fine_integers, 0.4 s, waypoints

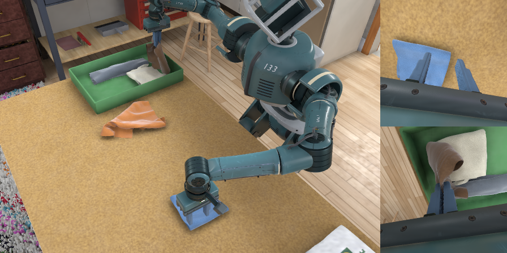R 269 -513 165, 5 1 -100, 100 7 5, 3. L 553 304 91, -3 0 -100, 100 0 -3, 46. Base. Camera 871 787 999, -37 -62 -69, -86 51 1
26873,-51331,16548,21186,22754,669,326,55252,30437,9112,-22058,-22035,394,4600,0,0,0

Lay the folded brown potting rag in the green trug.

35093,-50468,9192,22590,24355,-3458,240,55246,30407,9109,-22058,-22035,395,4600,0,11,4
